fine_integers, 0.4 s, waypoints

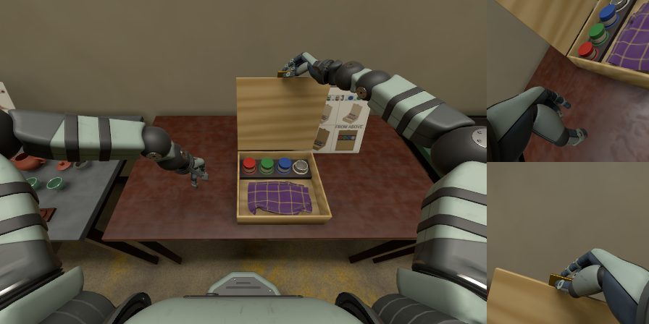R 732 -143 1192, 28 77 -58, 92 -5 38, 2, tips 13 29 105, 13 50 106, 5 37 62, -8 34 56. L 462 153 950, -22 4 -98, -95 20 22, 30, tips 13 -10 104, 13 -69 105, 5 -36 62, -8 -34 55. Base. Head 0 53. Camera 130 -1 1492, 60 0 -80, 0 -100 0
73239,-14294,119156,-16605,-19097,-12198,175,1265,2911,10488,1304,5019,10563,524,3673,6236,-831,3381,5570,46159,15348,95043,18786,-23205,-2532,2961,1283,-1027,10411,1279,-6855,10531,517,-3640,6225,-807,-3375,5546,0,0,0,-7,9211

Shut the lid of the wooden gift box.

71538,-14283,119369,-16249,-19319,-12546,27,1393,3794,10152,1533,3811,10175,523,3681,5947,-831,3381,5223,46200,15376,95028,18784,-23203,-2532,2985,1274,-1025,10444,1282,-6875,10532,516,-3632,6225,-809,-3375,5556,1,1,-3,18,9201
